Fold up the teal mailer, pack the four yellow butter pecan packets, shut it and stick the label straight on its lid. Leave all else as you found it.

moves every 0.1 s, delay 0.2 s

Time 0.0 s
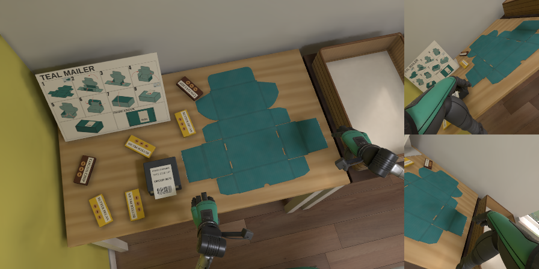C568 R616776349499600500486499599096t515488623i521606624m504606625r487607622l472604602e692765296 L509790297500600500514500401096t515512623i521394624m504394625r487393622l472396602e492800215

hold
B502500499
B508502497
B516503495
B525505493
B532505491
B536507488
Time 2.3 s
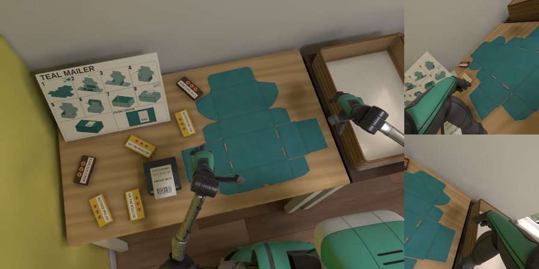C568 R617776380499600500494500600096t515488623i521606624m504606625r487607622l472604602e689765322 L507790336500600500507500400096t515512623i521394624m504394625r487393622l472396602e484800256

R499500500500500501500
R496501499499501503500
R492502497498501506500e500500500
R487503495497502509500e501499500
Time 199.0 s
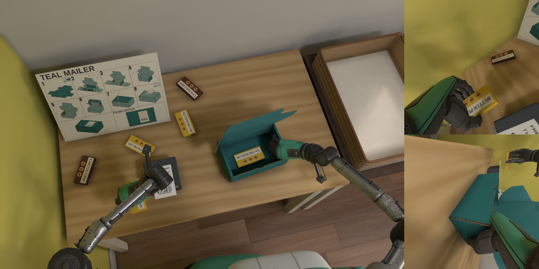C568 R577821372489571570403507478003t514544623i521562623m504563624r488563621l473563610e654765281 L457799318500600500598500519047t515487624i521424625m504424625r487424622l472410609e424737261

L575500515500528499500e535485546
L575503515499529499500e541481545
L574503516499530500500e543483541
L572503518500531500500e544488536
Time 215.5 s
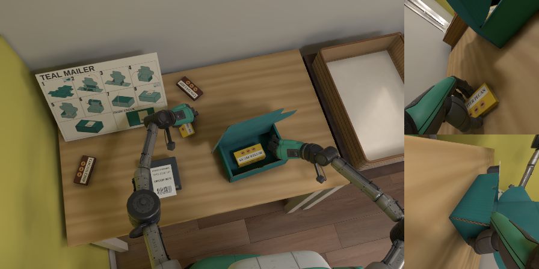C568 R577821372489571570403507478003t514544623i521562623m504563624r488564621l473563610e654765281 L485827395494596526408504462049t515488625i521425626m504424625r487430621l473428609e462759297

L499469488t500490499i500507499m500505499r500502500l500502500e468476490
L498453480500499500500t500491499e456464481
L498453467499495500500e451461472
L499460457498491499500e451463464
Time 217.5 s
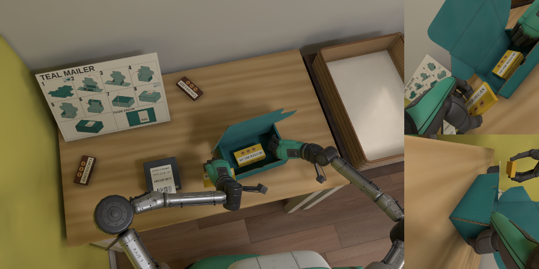C568 R577821372489571570403507478003t514544623i521562623m504563624r488564621l473563610e654765282 L524798334482598499520503402047t515487624i521425625m503425625r487430622l472430609e457726293

L546505549500493502500
L536511555500497502500
L524526547
L514541534e528525505
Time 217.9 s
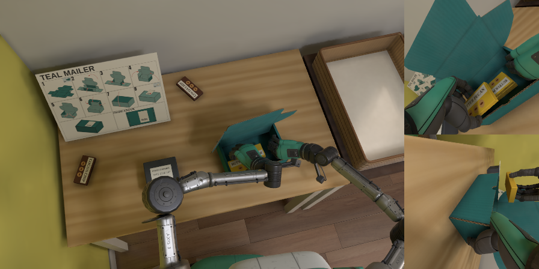C568 R577821372489571570403507478003t514544623i521562623m504563624r488564621l473563610e654765281 L543800351480598496534503406047t515487624i521425625m503425625r487430622l472430609e483731302

L505542518e516521503
L501530509
L499516504501501500500
L499507502
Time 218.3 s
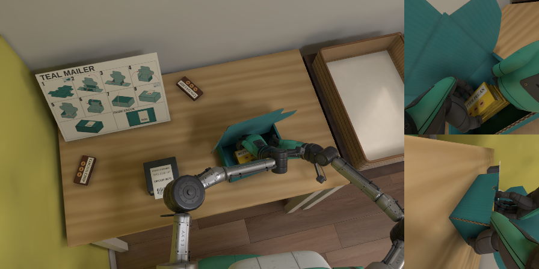C568 R577821372489571570403507478003t514544623i521562623m504563624r488564621l473563610e654765281 L547814360480598496534503406047t515487624i521425625m503425625r487430622l472430609e491740304

hold
hold
hold
hold
hold
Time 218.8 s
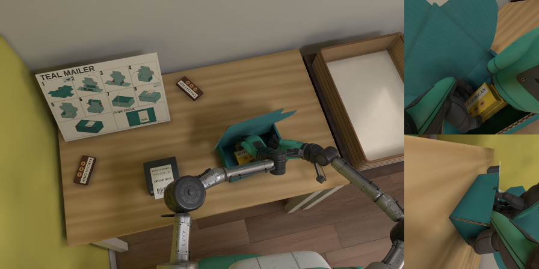C568 R577821372489571570403507478003t514544623i521562623m504563624r488564621l473563610e654765281 L547815360480598497533504406047t515487624i521425625m503425625r487430622l472430609e491740304

hold
L500502501
hold
hold
L500501501
hold
R500501501500500500500
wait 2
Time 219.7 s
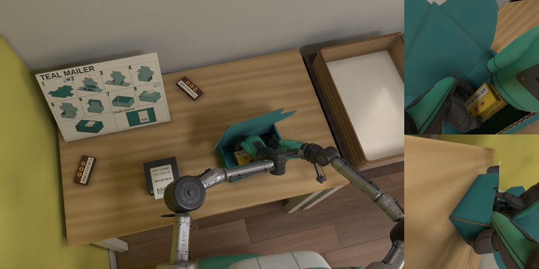C568 R577821372489571570403507478004t514544623i521562623m504563624r488564621l473563610e654765281 L547816360479598497533504406047t515487624i521425625m503425625r487430622l472430609e491741304

hold
hold
R500500500500500500500
hold
hold
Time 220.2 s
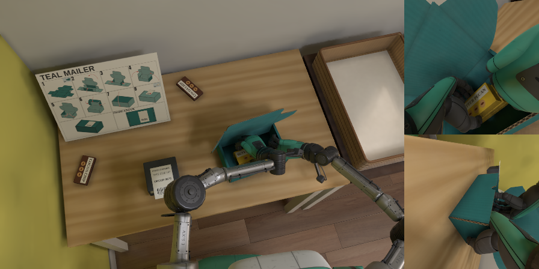C568 R577821372489571570403507477004t515544623i521562623m504563624r488564621l473563610e654765281 L547816360479598496533504406047t515487624i521425625m503425625r487430622l472430609e491741304

hold
Rt503523489i500491497m500494498r500497499 Lt500494500i500503500m500502500
Rt500504499i500498500m500499500r500499500 Lt500499500i500501500m500501500r500501500
Rt500499500i500501500m500501500r500501500l500501500 Lt500501500i500499500m500499500r500499500l500499500
Rt500499500i500502500m500502500r500502500l500502500 Lt500501500i500498500m500498500r500498500l500498500
Rt500499499i500502500m500502500r500503500l500503500 Lt500502500i500498500m500497500r500497500l500497500
Rt500499499i500502500m500503500r500503500l500503500 Lt500502500i500497500m500497500r500496500l500497500
Rt500490500i500507501m500505500r500504500l500505500 Lt500506500i500491500m500492500r500491500l500489500
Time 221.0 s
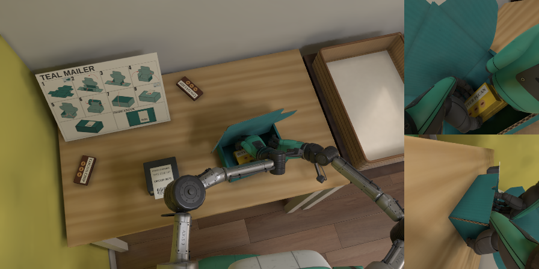C568 R577821372489571570403507478009t515541623i521565624m504565624r488566621l473565610e654765281 L547816360480598496533503406051t515489624i521423626m503423625r487429621l472428609e491741304

Rt500486501i500508501m500505500r500502500 Lt500506500i500490500m500490500r501481500l501485500
Rm500502501r499500500l499503500 Lt500503500r500485500l501488500
Ri500502501m500499501 Lm501496500r500492500
R501492498499500500500t500492501i500505501m500503501r500504500l499505500 L499491498500501501500l500498500
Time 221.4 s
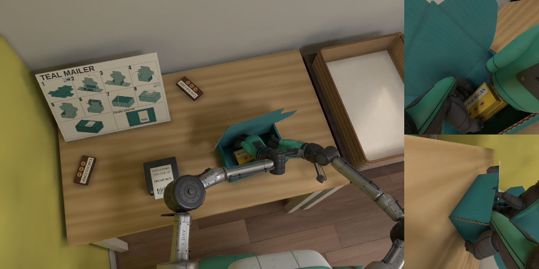C568 R577821372489571570403507478027t515529624i521572625m504570625r488569621l473570610e654765281 L547816360480598496533503406067t515495624i521413626m503413625r487412622l473413609e491741304

R503472494499501500500i500503500m500502500 L498468491501504502500l499498499
R506454491498502500500i500501500 L498453485502510503500t500494500i500503500m500505500r500504500l499504500
R509449491496506502500i500498500 L496460480502517506500t500489500i500509500m500510500r500510500l500510500e481470495
R513457495492511505500i500497500 L494477479503523509500t500488500i500511500m500512500r500512500e480475494
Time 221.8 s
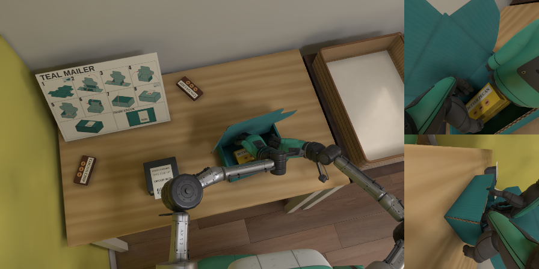C568 R579809370490572568402506479037t515522625i521575625m504572625r488573621l472575610e657761280 L546803357477597500524506403062t515492624i521414626m504415625r487413622l473416611e487735303

R517470501487517508500 L493489480503526511500t500489500i500511500m500512500r500512500l500504498e480481494
R521481505484521510500 L493494480504528511500t500490500i500512500m500512500r500512500l499506499e478483493
R523485507482523511500 L493495480504529511500t500491500i500506500m500505500r500505500l500505500e478483492
R523486507482523512500 L492495480504529511500t500497500i500506500m500504500r500505500l500505500e476484490
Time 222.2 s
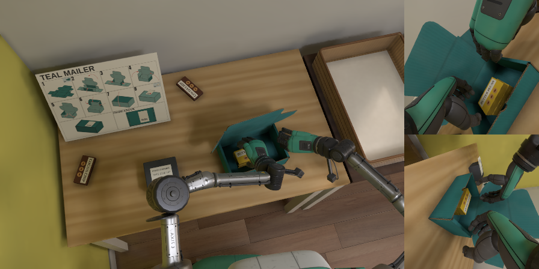C568 R585799369496581558400495499036t515521625i521573625m504572625r488573621l472575610e660755277 L544799350466593514492512401037t515479625i521427626m504428626r487427622l473423609e479726301

R521486508483523512500 L490496482504528511500i500502500m500501500l500505500e475487490
R518489510483523511500 L488499485504528511500t501497499i500505499m500503499e472487488
R515487515483523510500 L485499489504529511500t500499500i500501500m500501500l500501500e470489486
R511492518482523511500 L482503491503529511500t500498500i500501500m500501500l500501500e467493484
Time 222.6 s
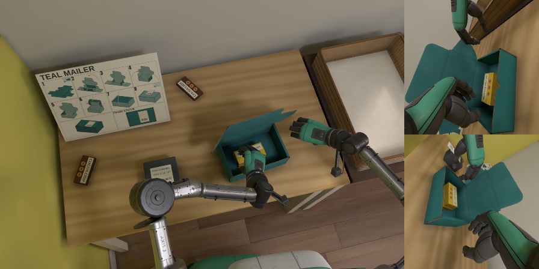C568 R594793372496592538407483533036t515521625i521573625m504572625r488573621l472575610e661752276 L540796344462586535452514413028t515475624i521433626m504432625r487432622l472430609e469720297

R506489523483524511500 L480500495504528510500i500499500e466492481
R503494524482524511500 L478504495504528510500e462498479
R502491527483523511500 L478503496504529510500e455513477
R502493527483523511500 L480510500503526510500e455526480
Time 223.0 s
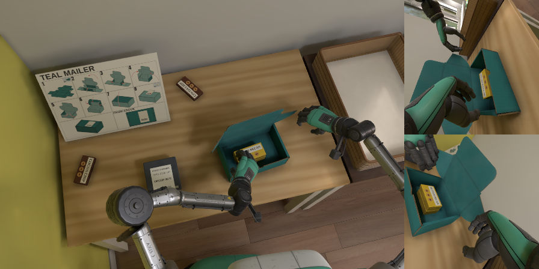C568 R597790380488599513429483568036t515521625i521573625m504572625r488573621l472575610e657751282 L531797341469577556417507444025t515474624i521433625m504433625r487432622l472430609e456717289

R501492528483523510500 L486521511503520507500e470535491
R500494526483523510500 L493533519502512505500e488532502
R498494523485521509500 L497538521
R494496517488517508500 L498538519500502501500
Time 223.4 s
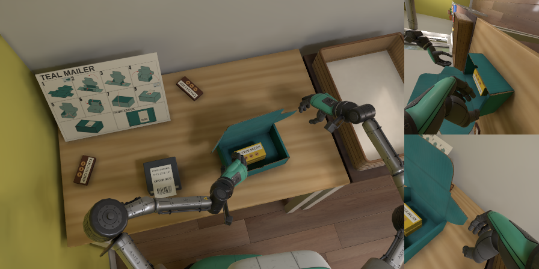C568 R596787389477597496452492588036t515521625i521573625m504572625r488573621l472575610e647749292 L527804345476572565406501465025t515474624i521433625m504433625r487432622l472430609e443729285

R486497506493511505500 L497536516
R479498497496506502500 L496530512
R473498492e500495499 L497516506
R472499490e500495500 Lm500499500
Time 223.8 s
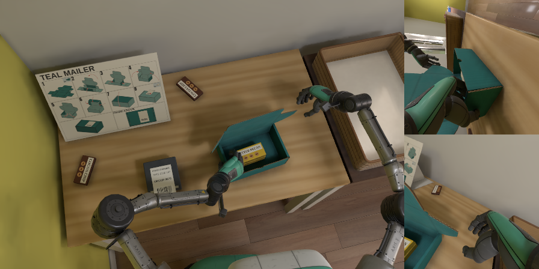C568 R591786393468594489469501595036t515521625i521573625m504572625r488573621l472575610e642748296 L526819352477572565406499467025t515474624i521433625m504433625r487432622l472430609e445739289

R471500489e500496500
R476500490
R485500494 L500500500
L500500500
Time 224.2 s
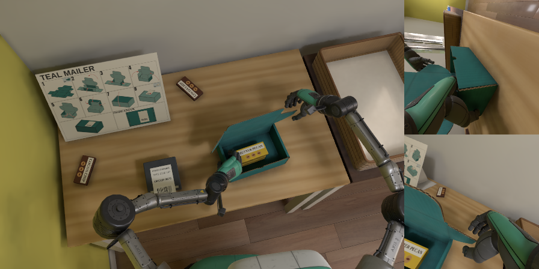C568 R580786388468594488469501595036t515521625i521573625m504572625r488573621l472575610e642746296 L525820353477572566406500467026t515474624i521433625m504433625r487432622l472430609e445740289

R500499500500500501500
hold
hold
hold
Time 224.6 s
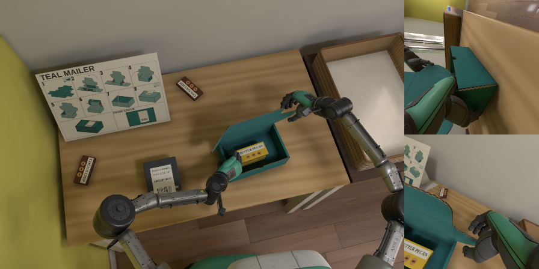C568 R579786388467594489469501595036t515521625i521573625m504572625r488573621l472575610e642746296 L525820353477572566406500467026t515474624i521433625m504433625r487432622l472430609e445740289

L500499499
hold
L500499499
R500500499
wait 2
R500500500501500500500t500503499i500499500m500498500r500499500l500499500 L499500500t500498500i500501500m500502500r500502500l500502500
Rt500507499i500496500m500495500r500495500l500496500 L497500499t500495500i500505500m500505500r500505500l500505500
R499500499502500500500t500506500i500496500 L496501499r500505500l500505500
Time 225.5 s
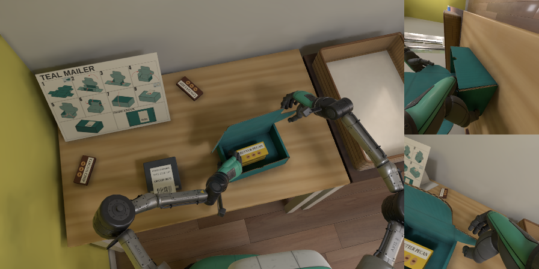C568 R579786388467594489469500595035t515522625i521573625m504572625r488573621l472575610e642746296 L525820352477572566406500467025t515473624i521433625m504433625r487432622l472431609e445740289

R499499499i500496500m500495500r500495500l500495500 L496501499t500495500i500505500m500505500r500505500l500505500
Rt500503500i500496500m500495500r500495500l500495500 L496501500t500496500i500505500m500505500r500505500l500506500
R500499499501499501500t500504500i500496500m500495500r500495500l500494500 L496500500t500496500i500505500m500505500r500505500l500505500
R499500499t500505500i500495500m500495500r500495500l500494500 Lt500496500i500505500m500505500r500506500l501506500
